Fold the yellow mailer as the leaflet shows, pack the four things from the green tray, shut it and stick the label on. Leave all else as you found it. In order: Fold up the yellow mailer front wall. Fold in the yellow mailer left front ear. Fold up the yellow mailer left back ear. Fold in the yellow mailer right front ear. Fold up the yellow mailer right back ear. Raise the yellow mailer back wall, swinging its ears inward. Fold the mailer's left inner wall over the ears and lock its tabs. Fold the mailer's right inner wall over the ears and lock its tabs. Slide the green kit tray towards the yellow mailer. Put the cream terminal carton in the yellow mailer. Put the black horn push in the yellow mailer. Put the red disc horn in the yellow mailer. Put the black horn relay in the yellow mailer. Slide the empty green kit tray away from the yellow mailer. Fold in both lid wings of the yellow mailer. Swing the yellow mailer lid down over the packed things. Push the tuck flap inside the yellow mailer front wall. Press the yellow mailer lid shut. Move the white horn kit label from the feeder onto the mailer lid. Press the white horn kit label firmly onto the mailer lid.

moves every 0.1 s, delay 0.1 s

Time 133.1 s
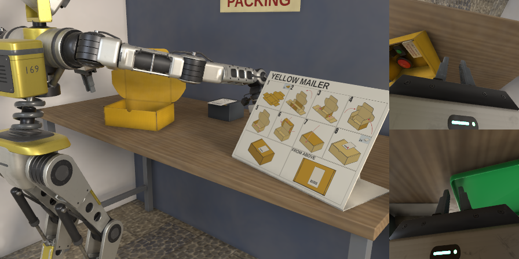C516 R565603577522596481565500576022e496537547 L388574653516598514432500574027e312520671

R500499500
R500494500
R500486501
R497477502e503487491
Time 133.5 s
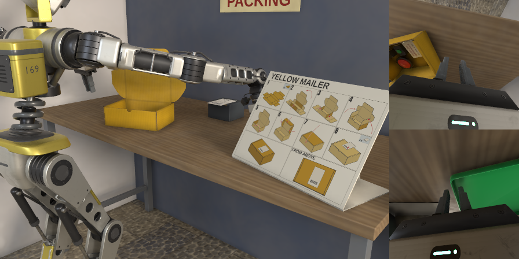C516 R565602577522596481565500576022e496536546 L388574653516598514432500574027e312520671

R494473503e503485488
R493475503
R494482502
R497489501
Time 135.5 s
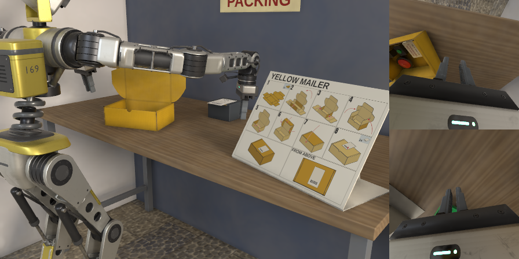C516 R542590596490599500484498599011e497532545 L388574653516598514433501574027e312520671

R473493522515467511500 L508495517504512485500
R473493521516467510495 L508494518504512484506
R474492521518468509500 L509494518505512484500
R474491521519469508500 L509494517505512485505
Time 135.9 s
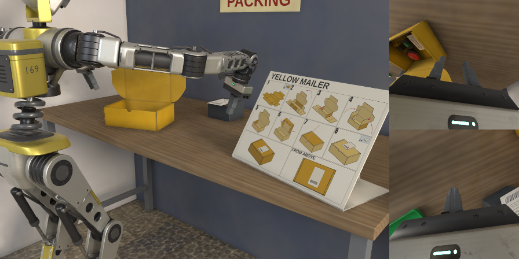C516 R530587606471595511442473577000e496533548 L391572660537592514446509584043e300523667

R475490520521469507500 L509494517504512485500
R476490520522470506500 L508494517504512485506
R477489519524471506500 L508494516504512485500
R478488519525472505500 L508493515504512484506
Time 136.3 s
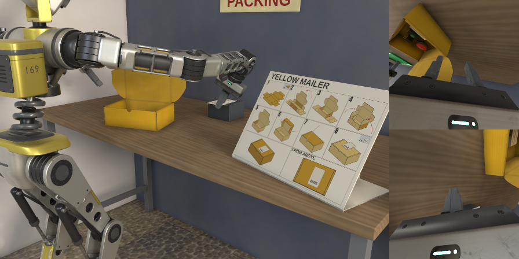C516 R519583615454586522420449532000e496535550 L395570667559580511465513593054e291525662

R479488518527474504500 L508493516504512484500
R479487519528475503500 L507493516504512485505
R481486518529476502500e497503506 L507493515504512485500
R481486517530477501500 L507493516505512485506
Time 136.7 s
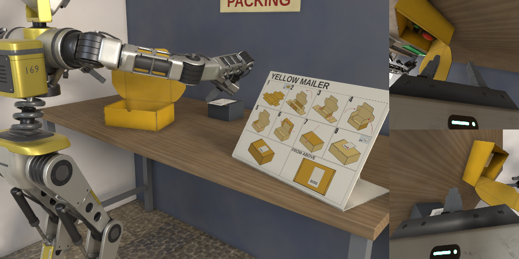C516 R510578623438572532421442478000e494538553 L399567674577564503485514598065e286527659

R483485516532479500500 L507493516505512485500
R484485516532481500500 L507493515505513484505
R485484515533482499500 L507493514505513484500
R486484514533484499500 L506492514504512485503
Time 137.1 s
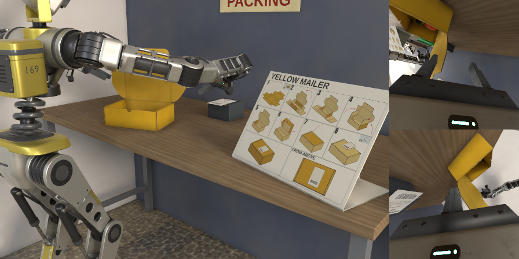C516 R502571630426555540436464432000e493541556 L402564680589545491505509599076e286532658

R487483514529489502500 L505492511504510487500
R489484513523493504500 L503495508503507490500
R492486510515497506500 L502497505502504494500
R494489507508499506500 L501498502501502497500
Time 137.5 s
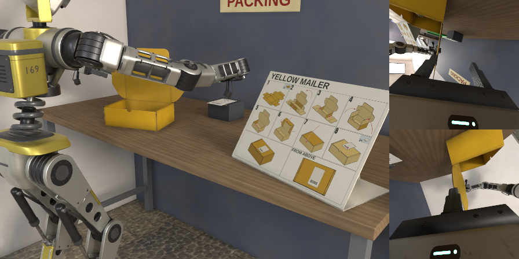C516 R497564636418535545450497413000e491544560 L404561686594528480521501598079e291540659

R497494504503500505500
R498497502 L500500500
R499499501500500501500
L500500500500501500500
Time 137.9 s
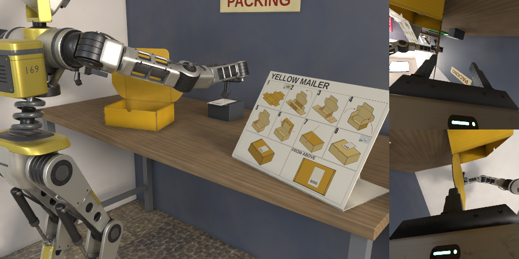C516 R495561638416526547451500413000e490545562 L404561686594526478523500597079e291541660

hold
hold
R493500503 L507500498
R486500505500501500500 L513500496
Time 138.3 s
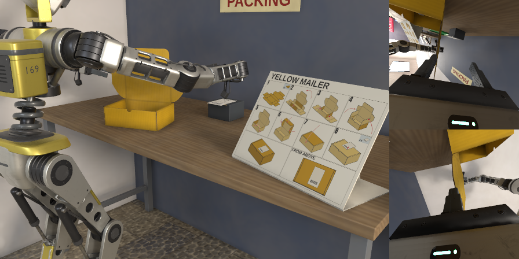C516 R495561638416526547451500413000e490545562 L404561686594526477524500597079e292541660

R487500505 L513500496
R491499503 L509500496
R493499500 L506500496
R493500497e502502490 L504500494
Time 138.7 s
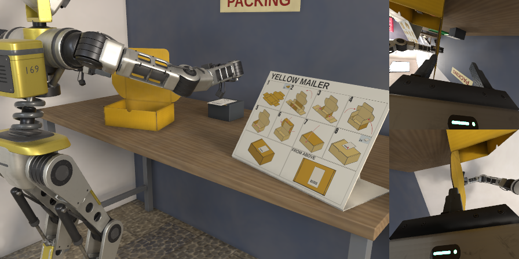C516 R490561640416526548450500413000e490548559 L409561685594526477524500597079e295542661

R490500493e503503484 L502500487
R487500488e503505479 L501501482
R485500486 L501501480
R485501487 L501501480
